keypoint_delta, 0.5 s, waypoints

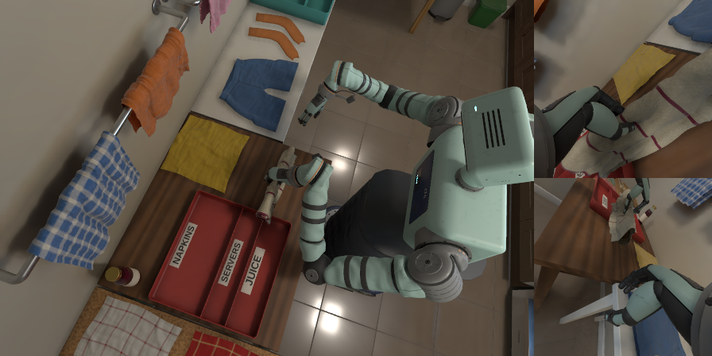R 238 936 618, 0 100 0, -81 0 -59, 43, tips 13 11 104, 18 67 105, 4 68 105. L 99 909 355, -6 100 1, 97 6 -25, 0, tips 12 -30 104, 18 -42 105, 4 -43 105. Base. Camera 1024, 8 92 37, 100 -8 0

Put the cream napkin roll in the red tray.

R500500500500500499500500499t500500500i500500500m500500500 L404502331466499508467493507t503482493i498513494m500505497 B500500500
